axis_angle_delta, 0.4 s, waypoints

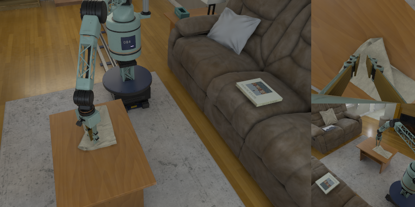R 898 -463 513, -1 0 -100, -87 -50 1, 24. Base. Camera 1946 -478 1688, -69 28 -67, 36 93 1

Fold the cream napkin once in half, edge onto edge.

position: -1.6 1.5 -1.4; rotation: 0.10 0.12 0.99 27.2
base: 0.0 0.0 0.0
